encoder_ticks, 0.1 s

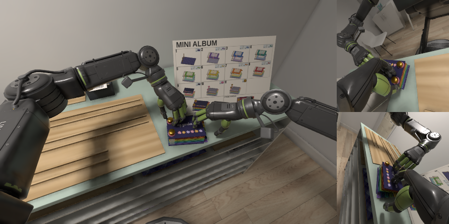R joints 77 56 -83 109 111 -43 -40, 439 -97 849, 7 26 -96, 18 95 27, 67, tips 15 6 124, 23 88 125, 6 88 125, -10 40 66, -21 39 59. L joints 88 25 -87 77 124 -81 -76, 459 38 865, -1 -2 -100, 57 82 -2, 28, tips 15 -25 124, 21 -68 126, 4 -69 126, -13 -69 122, -28 -71 109. Torso joints 301. Base. Head 6 46. Camera 99 8 1272, 70 7 -72, 10 -100 0
2923,2682,1107,3288,3317,1555,1593,67,15,6,124,23,88,125,6,88,125,-10,40,66,-21,39,59,3048,2336,1060,2923,3463,1128,1188,28,15,-25,124,21,-68,126,4,-69,126,-13,-69,122,-28,-71,109,301,0,0,2048,2113,2569

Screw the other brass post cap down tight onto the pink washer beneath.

2925,2669,1084,3278,3290,1539,1614,52,15,6,124,23,88,125,5,75,126,-10,40,66,-21,39,59,3048,2332,1060,2916,3464,1124,1182,25,15,-28,124,21,-64,126,4,-65,126,-13,-66,122,-28,-67,109,301,0,0,2048,2113,2568
